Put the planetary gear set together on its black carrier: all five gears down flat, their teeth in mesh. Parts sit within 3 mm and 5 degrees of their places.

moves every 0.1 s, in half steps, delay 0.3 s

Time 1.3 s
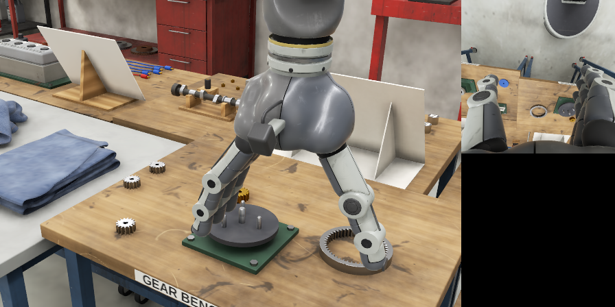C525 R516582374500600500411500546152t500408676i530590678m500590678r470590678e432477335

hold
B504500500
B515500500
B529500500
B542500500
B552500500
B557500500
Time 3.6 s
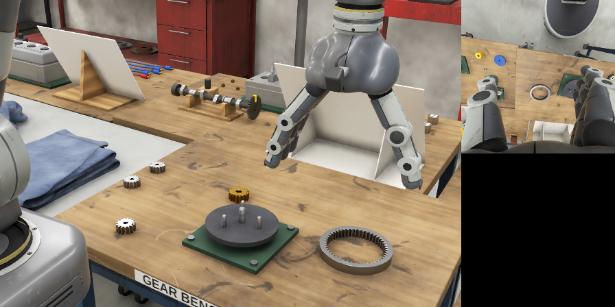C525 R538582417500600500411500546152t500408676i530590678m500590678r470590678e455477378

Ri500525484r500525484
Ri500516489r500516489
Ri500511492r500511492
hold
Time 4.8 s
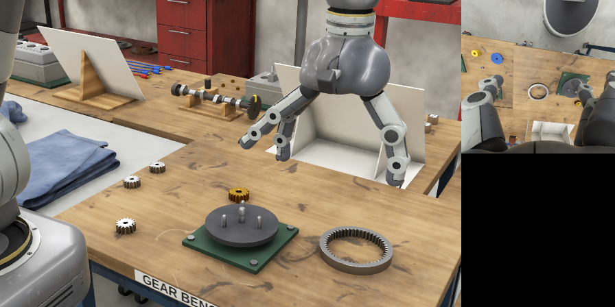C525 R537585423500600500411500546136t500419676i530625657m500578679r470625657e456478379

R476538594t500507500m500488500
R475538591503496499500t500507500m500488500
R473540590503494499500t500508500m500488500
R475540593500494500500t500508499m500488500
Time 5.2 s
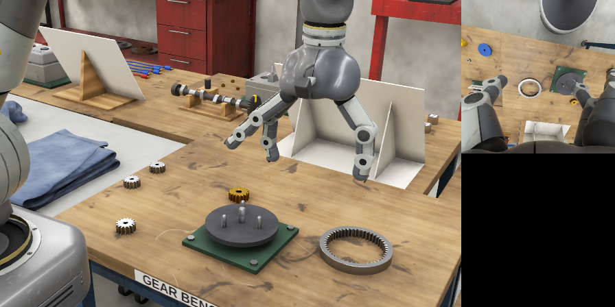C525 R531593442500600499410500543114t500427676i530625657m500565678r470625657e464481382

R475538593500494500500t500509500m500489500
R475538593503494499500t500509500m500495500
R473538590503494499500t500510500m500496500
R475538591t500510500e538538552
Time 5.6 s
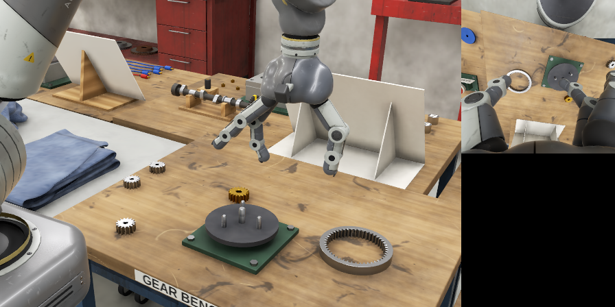C525 R526602463499600499408500540091t500435676i530625657m500550678r470625657e474486391

R475540591503496499500t500510500
R475540591503494499500t500504500
R473538592503494499500t500505500i500498502m500488499r500498502
R475540593500494500500t500503500i500501500m500499500r500501500
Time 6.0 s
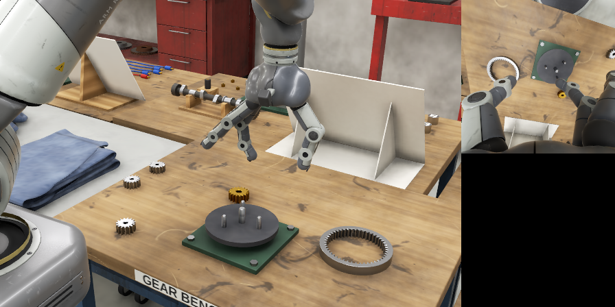C525 R520610483500600499407500537076t500446676i530625657m500545678r470625657e483494403

R475540591500494500500t500507499i500499501m500492499r500499501
R475542591503494499500t500503500i500500499m500505501r500500499
R476542589m500504500
R475546587503496499500i500504496r500504496
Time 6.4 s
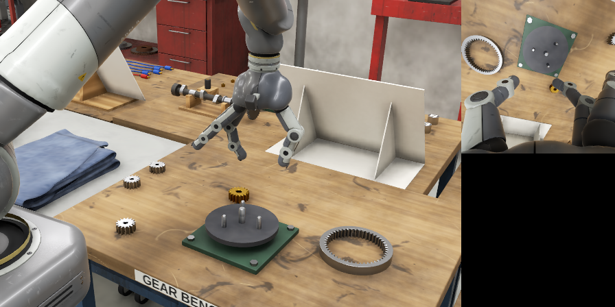C525 R514619503499600499406500533066t500451676i530625657m500540678r470625657e488504418

R478554584503494499500i500503497m500503500r500503497
R481562574i500503497r500503497
R484566560i500503497r500503497
R490560539503498499500i500503497r500503497
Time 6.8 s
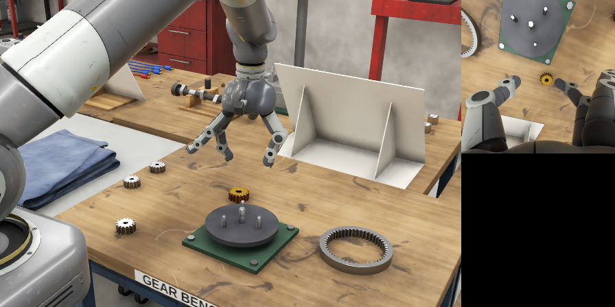C525 R509630523499600499404500529067t500453676i530621661m500544678r470621661e488517434

R496550522i500503497r500503497
R501534509
R499520502i500503497r500503497
R500508500i500504497r500504497
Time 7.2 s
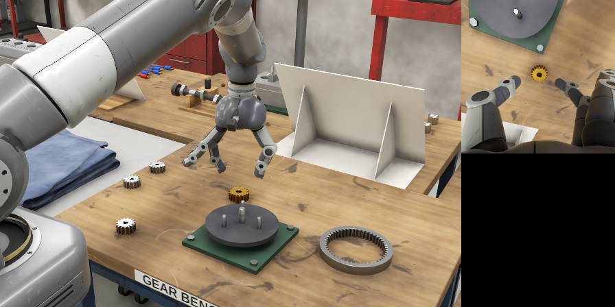C525 R506643535500600499404500528068t500453676i530619662m500544678r470619662e487531447

R501502498500500500500
hold
R500500500i500505496r500505496
Ri500505496r500505496
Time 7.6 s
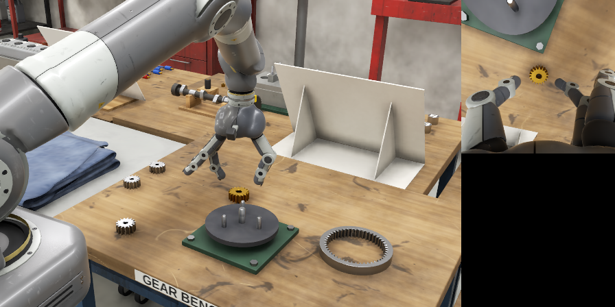C525 R505647535500600500404500528068t500453676i530617663m500544678r470617663e487534449

Ri500504496r500504496
hold
Ri500503497r500503497
R500502500i500503497r500503497
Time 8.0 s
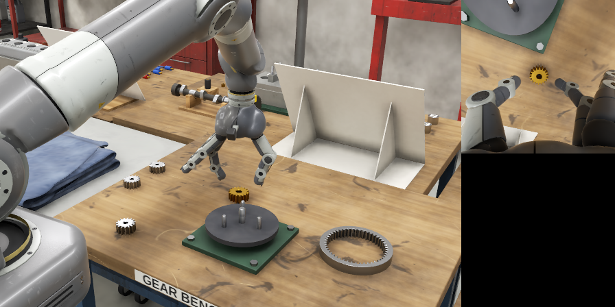C525 R506648535500600500404500528068t500453676i530623659m500544678r470623659e487534449

R499510504
R499520508r500505496e504520506
R499536508e505530508
R500548506i500503497r500504496
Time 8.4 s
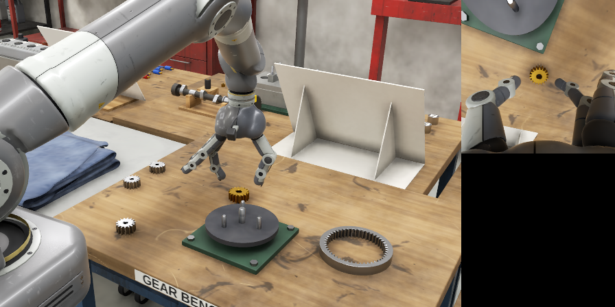C525 R506648535500600500404500528068t500453676i530621660m500544678r470621660e487534449

R499544502r500501499
R499528502
R498514499i500503497
hold
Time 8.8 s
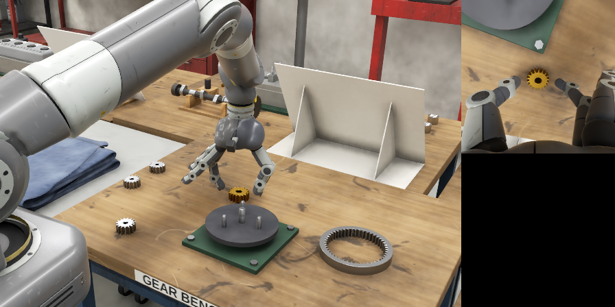C525 R505656537500600500404500528068t500453676i530620661m500544678r470625656e488540451

Ri500503497
Ri500503497
Rt500504500i500506494m500496500
Rt500512500m500488500
Rt500512500m500488500
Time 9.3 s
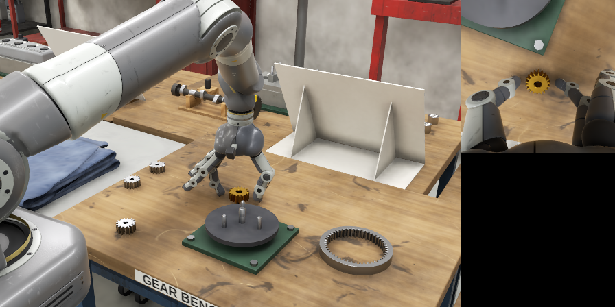C525 R505659537500600500404500528068t500453676i530618663m500544678r470625656e488543452

Rt500512500m500488500
Rt500513500m500488500
Rt500502500m500499500
R500500500t500510497i500504496m500484495r500496503
Rt500519493i500501499m500469488r500493506
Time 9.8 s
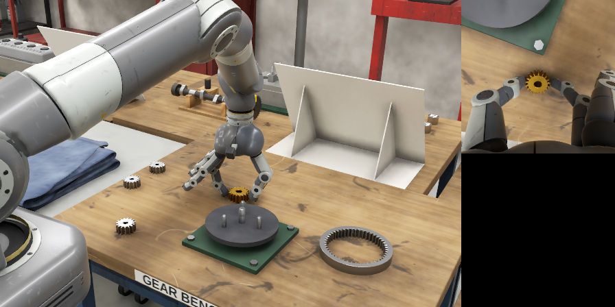C525 R505659537500600500404500528046t500464676i530619662m500533678r470625656e488543452

R500498500t500527490i500497503m500459482r500493506
R500488500i500495504r500492506
R500474500t500527490i500494504m500458482r500492506
R500452500i500494504r500492506
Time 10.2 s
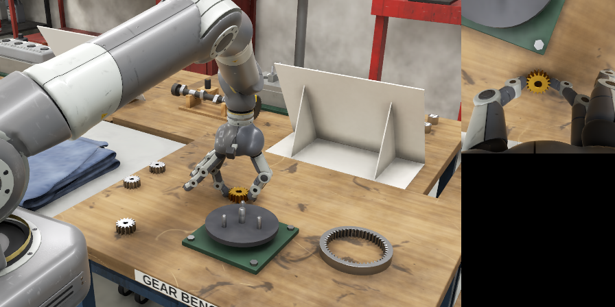C525 R505659537500600500404500528042t500466676i530618663m500532678r470622659e488543452

R501434496i500495503r500492505
R501420481500496500500i500494504r500492505
R500416464500490500500i500493504r500492505
R504430437500486500500r500492505
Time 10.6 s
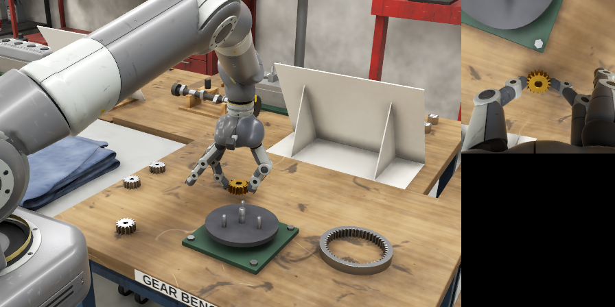C525 R505652537500600500404500528041t500467676i530610669m500532678r470612667e488539451

R503452411499484502500r500492504e519430426
R503476399497484501500i500496502m500459482e520440422
R504490397497486501500
R502500401499486502500i500496502r500496501
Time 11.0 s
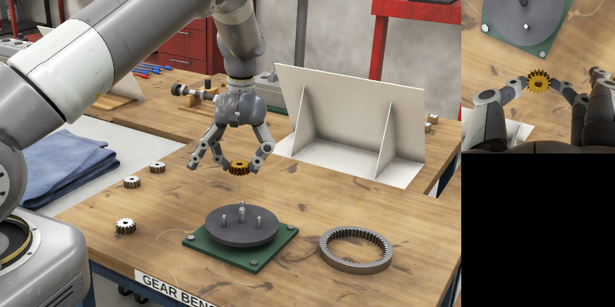C525 R505636527500600501402500520041t500467676i530603673m500532678r470602673e488524442

R502504407499486502500
R503508422
R501510445i500498501m500458482
R499512468498498499500
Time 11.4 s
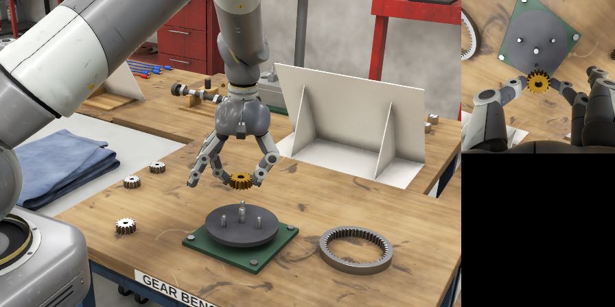C525 R506635505500600501400500508041t500467676i530599675m500532678r470596676e491512425

R499510485
R500504494
R501502498
hold
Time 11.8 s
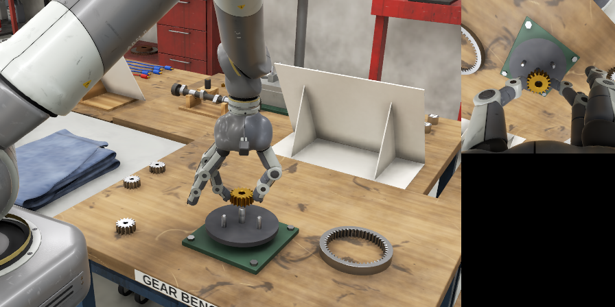C525 R506637494500600500400500505041t500467676i530597676m500532678r470594676e491507417

hold
hold
R501504498
R501510496
R501514496
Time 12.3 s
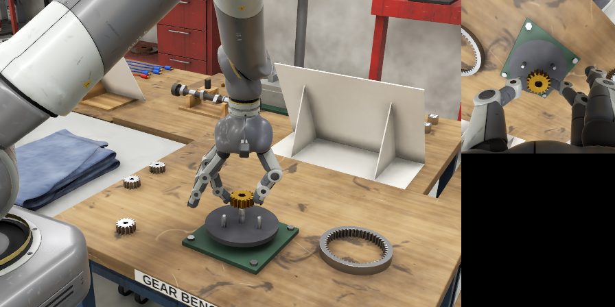C525 R506638494500600500400500505041t500467676i530597676m500532678r470594676e492508417

R501512498
R498514499
R498516499
R500522500
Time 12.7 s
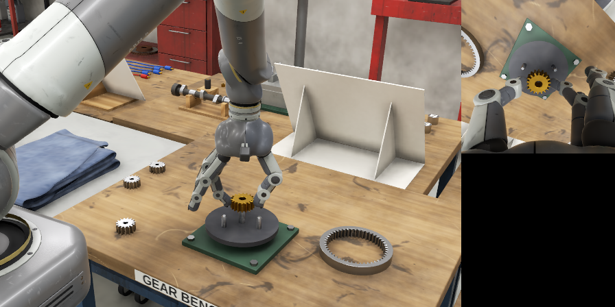C525 R507640493500600500400500505041t500467676i530597676m500532678r470594676e492509418

R501526498
R499524497
R499518497
R501510498
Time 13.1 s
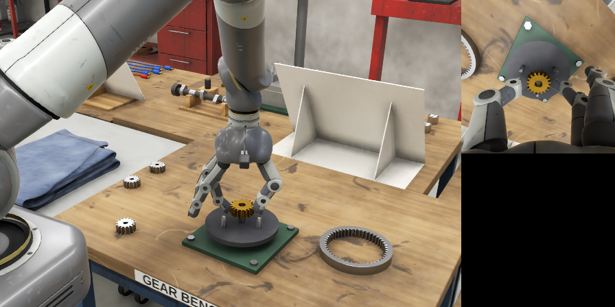C525 R507644493500600500400500505041t500467675i530597676m500532678r470594676e493511419

R501506498
R499504497
hold
hold
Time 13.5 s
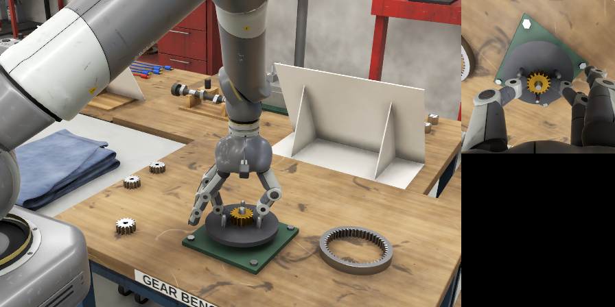C525 R507648493500600500400500505041t500467675i530597676m500532678r470594676e494513421

Rt500520494i500499500m500468488
R499498497t500507498m500488497
Rt500499500i500501500m500501500
R501494498t500498500i500501500m500502500
R501484498t500497500m500503500
R498472499t500496500m500503500
R493456508t500492500i500513492m500507500r500513493
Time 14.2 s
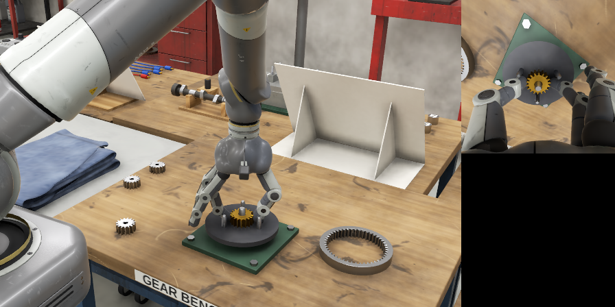C525 R507649493500600500400500505044t500465676i530597676m500533678r470594676e495513421

R486446520i500520487m500506500r500517491
R469452548499502502500t500495500i500520487m500504500r500522488e484492515
R452466574499504502500i500515489r500515491e484506539
R442482588500506500500i500509493r500512491e479516556
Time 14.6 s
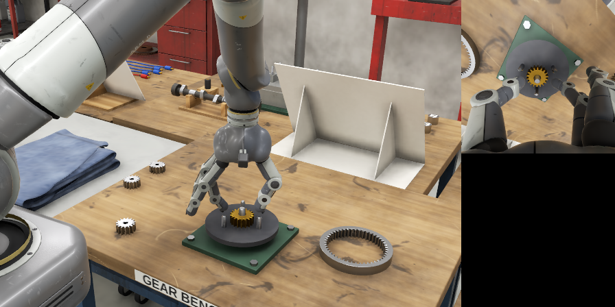C525 R506641494500600500400500506055t500460676i530603673m500539678r470600673e493510419

R439492591i500506495r500507494
R438498588500504500500r500505496
R438500588500506500500i500502498r500505496
R440500589500506500500r500504496
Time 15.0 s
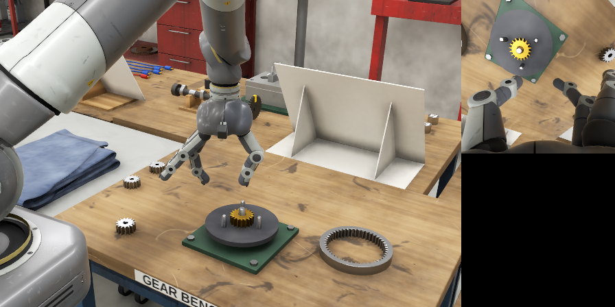C525 R495635510500600500400500509060t500457676i530622660m500541678r470618663e488510427

R440500589501506498500
R440500589503504499500r500503497
R440500589502504501500r500504496
R441500587500504500500
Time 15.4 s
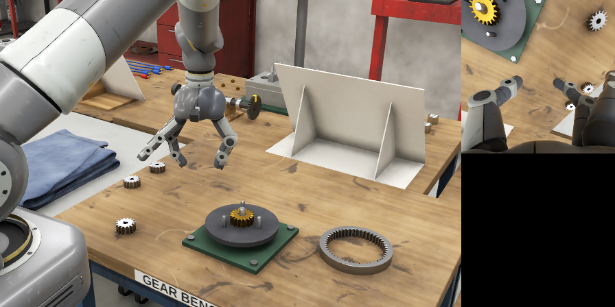C525 R482634530500600499401500513060t500457676i530624657m500541678r470622659e482517442

R440502589501506498500
R440508589503506499500r500503497
R441516585503504499500
R449528575503504499500
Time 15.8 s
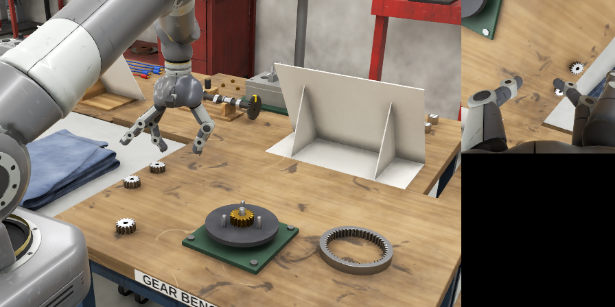C525 R468634550499600499401500516060t500457676i530624657m500541678r470621660e472527457

R456540567
R469550550r500503497
R483554530
R493544514
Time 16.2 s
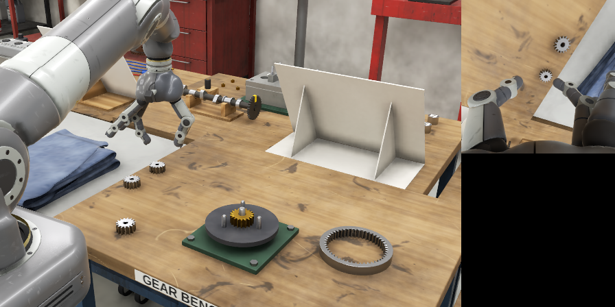C525 R456639567500600499402500520060t500457676i530624657m500541678r470621661e457543471

R498526506r500503497
R501512503
R502504501r500503497
R502502501500502500500r500503497
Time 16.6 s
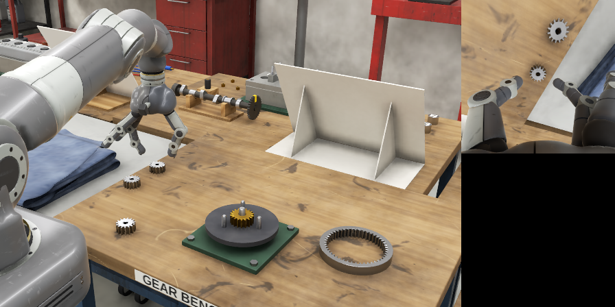C525 R452649573500600500402500520060t500457676i530624657m500541678r470619662e448559477

Rr500503497
Rr500503497
R501500498r500504496
hold
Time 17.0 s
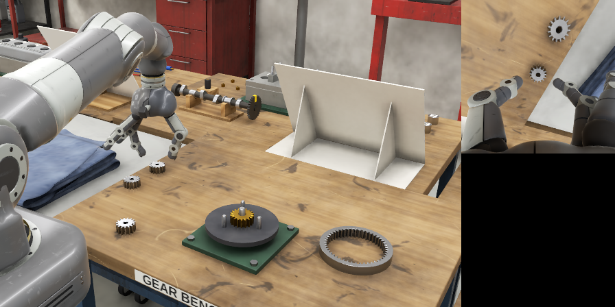C525 R452650574500600500402500521060t500457676i530624657m500541678r470617663e448561477

Rr500506495
hold
R500506500
R500512500r500505496
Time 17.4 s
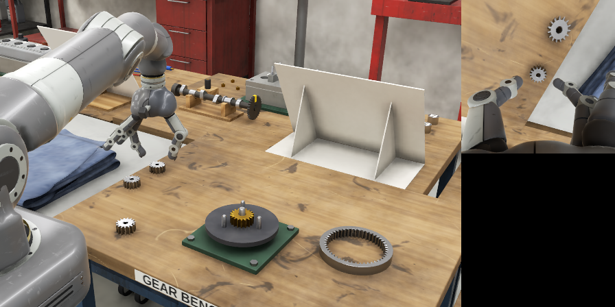C525 R452650573500600500402500521060t500457676i530624657m500541678r470615665e448560477

R503524499500502500500r500505496
R503536499500504500500r500505496
R501536498r500504496
R500526500r500503497
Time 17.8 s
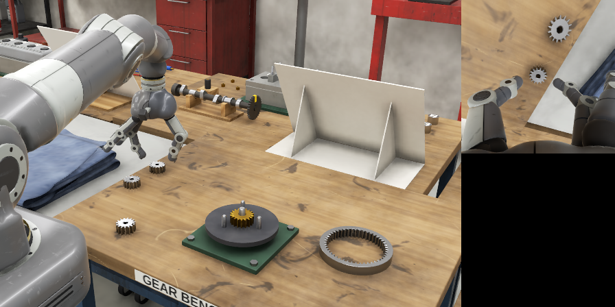C525 R452652574500600500402500521060t500457676i530624657m500541678r470619662e448561477

R500514500
hold
R502500501
hold
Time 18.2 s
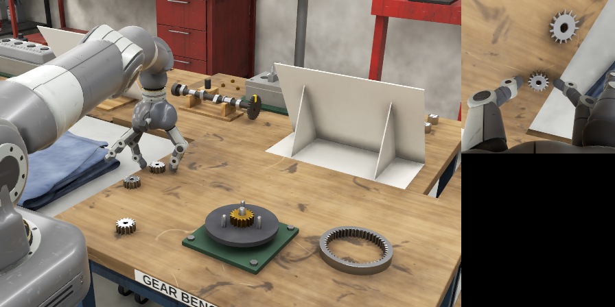C525 R452659573500600500403500523060t500457676i530624657m500541678r470624658e447566478

Rt500502500m500498500
Rt500510500m500490500
Rt500512500m500488500
Rt500512500m500488500
Rt500512500m500488500
Rt500512500m500500499
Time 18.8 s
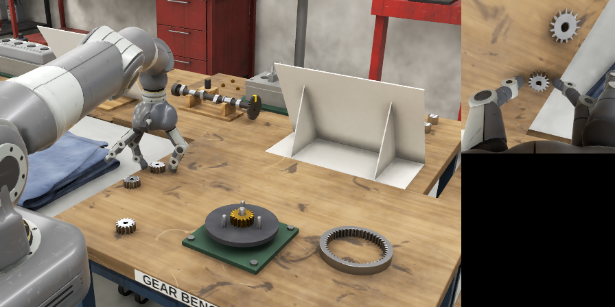C525 R452659573500600500403500523052t500461676i530624657m500536678r470624657e447567478

Rt500505498i500499501m500490497r500499501
Rt500514494i500494505m500474490r500493506
Rt500521490i500493506m500458482
R500492500t500524490i500492506m500459481r500492506
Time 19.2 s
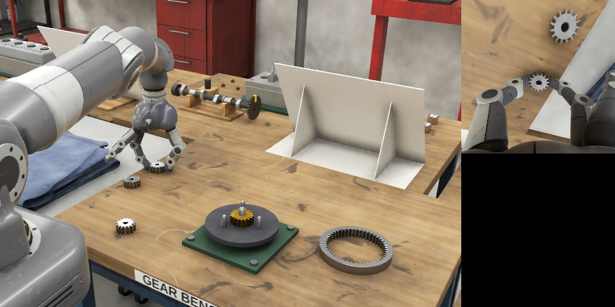C525 R453659573500600500403500523037t500471677i530624657m500532679r470624657e447566478

R500480500t500525490i500492506m500460482r500492506
R500460500i500492506r500492506
R501440498i500492505r500492505
R508424490i500492505r500492505e527440484
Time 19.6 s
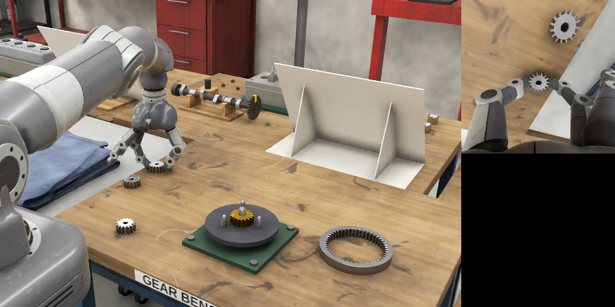C525 R452658573500600500403500523033t500471675i530617663m500528677r470616664e447566478

R517416476i500492505r500492505
R535426457499496502500i500492505r500492505
R549446437499494502500i500492505r500492505
R560468424500494500500i500492504r500494503
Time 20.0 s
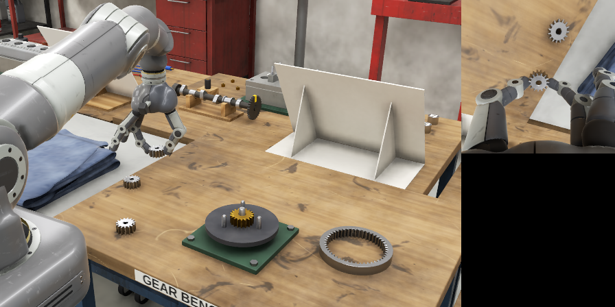C525 R453645572500600500403500523033t500472675i530607669m500528677r470607670e450557476

R564482419498494499500
R564492419497494501500
R566498420497494501500i500497501r500498501
R566500420499494502500
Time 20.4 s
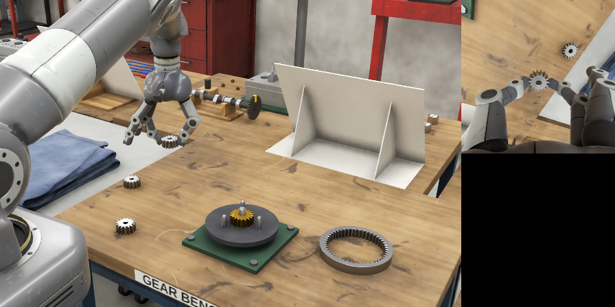C525 R465635558501600501402500519033t500472675i530598675m500528677r470598675e464536465

R564498419499494502500
R564498419497494501500e545468440
R564498419498494499500e544472439
R564500419498494499500e537472439
